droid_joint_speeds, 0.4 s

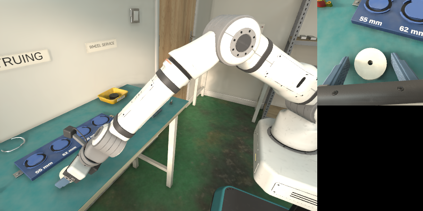R joints -40 56 79 -86 16 -79, 703 462 18, 68 22 -70, 31 -95 0, 75. Torso joints 449. Base. Camera 295 647 460, 39 -78 -49, -89 -45 1

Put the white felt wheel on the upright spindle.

[0.00, 0.00, 0.00, 0.01, 0.00, -0.01, 0.69, 0.000, 0.000, 0.000, 0.000]
